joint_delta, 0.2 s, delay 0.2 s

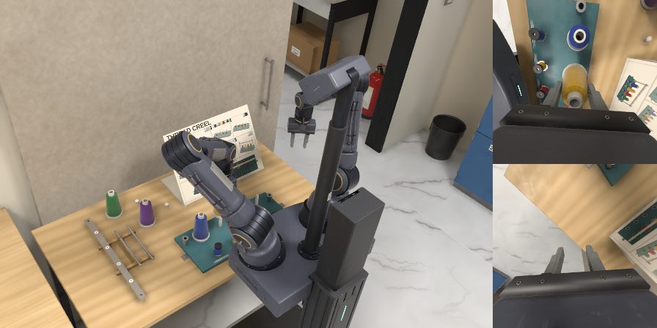R joints -12 19 -33 110 -12 48 29, 395 -333 180, -1 0 -100, 64 77 0, 43. L joints 18 30 48 126 -49 56 -25, 331 115 166, 0 0 -100, 100 0 0, 49. Torso joints 574. Base. Camera -703 925 1436, 57 -51 -64, -62 -78 7

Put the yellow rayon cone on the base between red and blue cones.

L488527472510461475528484 B500500500
